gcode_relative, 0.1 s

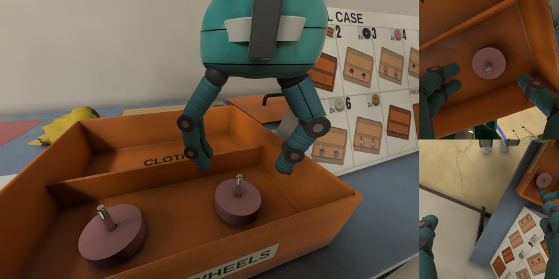R 293 -83 343, 0 0 -100, 0 100 0, 126, tips 0 -75 146, 12 74 147, -12 74 147. L 300 138 95, 1 0 -100, 56 -83 0, 72, tips 0 45 146, 12 -44 147, -12 -43 147. Base. Head 45 30. Camera 172 64 199, 61 61 -50, 71 -71 0

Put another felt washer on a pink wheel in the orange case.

T2 G91 G1 X0.0 Y0.1 Z2.2 A0.0 B0.0 C0.0 S70.5
T2 M100 (thumb) 0.0 -2.6 0.0
T2 M100 (index) 0.0 2.9 0.0
T2 M100 (middle) 0.0 2.7 0.0
